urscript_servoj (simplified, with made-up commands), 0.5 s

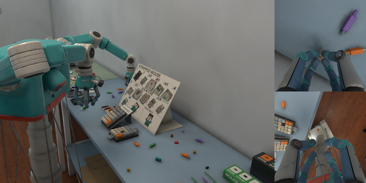R joints 105 66 -83 129 -71 81 69, 336 -184 262, 1 -1 -100, -97 -24 0, 29, tips 0 -21 123, 22 0 123, 0 21 123, -21 0 123. L joints 53 87 -84 71 -73 58 -158, 397 637 25, 1 0 -100, -86 -51 0, 10, tips 0 13 123, 11 0 123, 0 -11 123, -13 0 123. Torso joints 436. Base. Camera 660 -1132 702, -11 92 -37, 99 12 1
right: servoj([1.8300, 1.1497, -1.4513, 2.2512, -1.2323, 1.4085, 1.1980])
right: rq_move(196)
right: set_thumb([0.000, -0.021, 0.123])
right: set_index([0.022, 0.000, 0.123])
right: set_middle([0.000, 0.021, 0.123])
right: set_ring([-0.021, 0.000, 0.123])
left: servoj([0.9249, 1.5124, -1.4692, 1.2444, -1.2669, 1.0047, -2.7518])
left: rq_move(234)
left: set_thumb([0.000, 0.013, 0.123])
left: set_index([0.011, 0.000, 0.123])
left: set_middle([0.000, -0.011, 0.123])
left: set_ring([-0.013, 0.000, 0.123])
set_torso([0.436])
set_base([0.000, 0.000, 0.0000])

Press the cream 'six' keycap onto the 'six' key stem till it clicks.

right: set_index([0.021, 0.000, 0.123])
right: set_middle([0.000, 0.022, 0.123])
left: servoj([1.0223, 1.7298, -1.4432, 1.7255, -1.4081, 1.0589, -2.1693])
left: rq_move(255)
left: set_thumb([0.000, 0.006, 0.119])
left: set_index([0.000, 0.001, 0.118])
left: set_middle([0.000, -0.004, 0.119])
left: set_ring([-0.002, 0.001, 0.118])
set_base([0.000, 0.000, 0.0001])
